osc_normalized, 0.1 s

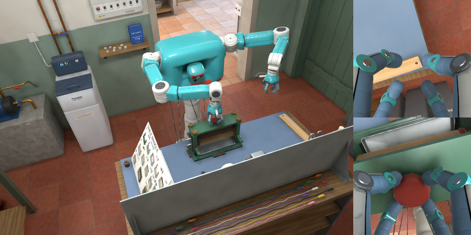R 488 -36 238, -1 -1 -100, -86 -51 1, 34, tips 0 -24 122, 24 0 123, 0 24 123, -24 0 122. L 398 372 263, 0 0 -100, -90 -44 0, 35, tips 0 24 123, 24 0 123, 0 -25 123, -24 0 123. Base. Camera 1503 -507 1292, -72 18 -67, 31 95 -8

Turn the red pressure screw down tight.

[0.000, 0.000, 0.000, 0.000, 0.000, 0.000, 0.69, 0.000, 0.000, 0.000, 0.000, 0.000, 0.000, -0.006, -0.001, 0.006, 0.000, 0.000, 0.000, 0.000, 0.000, 0.000, 0.000, 0.000, 0.000, 0.43, 0.000, 0.000, 0.000, 0.000, 0.000, 0.000, 0.000, 0.000, 0.000, 0.000, 0.000, 0.000, 0.000, 0.000, 0.000]
